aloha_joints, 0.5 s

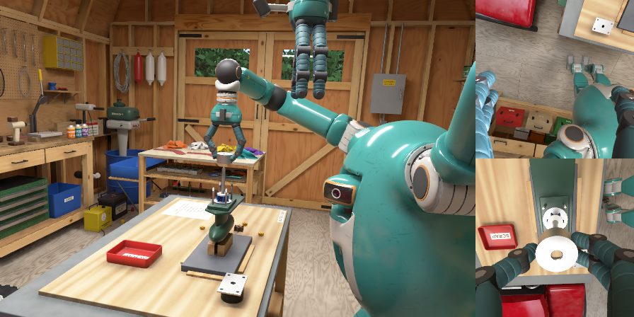R joints 114 57 -72 94 -68 99 76, 452 -123 323, 1 1 -100, -98 20 -1, 36, tips 0 -26 145, 12 26 146, -12 28 147. L joints 11 144 30 88 -34 109 -64, 305 316 504, 0 0 -100, 0 -100 0, 126, tips 0 75 145, 12 -74 147, -12 -74 147. Torso joints 475. Base. Camera 384 862 485, 3 -98 -17, -100 -4 5
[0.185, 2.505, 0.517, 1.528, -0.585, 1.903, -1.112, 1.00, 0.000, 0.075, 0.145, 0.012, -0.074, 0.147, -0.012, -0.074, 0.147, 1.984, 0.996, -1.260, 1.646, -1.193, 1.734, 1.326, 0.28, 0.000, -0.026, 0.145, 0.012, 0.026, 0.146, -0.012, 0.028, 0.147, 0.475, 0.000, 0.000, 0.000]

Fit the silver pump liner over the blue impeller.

[0.185, 2.504, 0.517, 1.529, -0.586, 1.903, -1.112, 1.00, 0.000, 0.075, 0.145, 0.012, -0.074, 0.147, -0.012, -0.074, 0.147, 1.921, 0.997, -1.276, 1.679, -1.220, 1.681, 1.327, 0.16, 0.000, 0.002, 0.133, 0.012, 0.003, 0.139, -0.012, 0.002, 0.137, 0.475, 0.000, 0.000, 0.000]
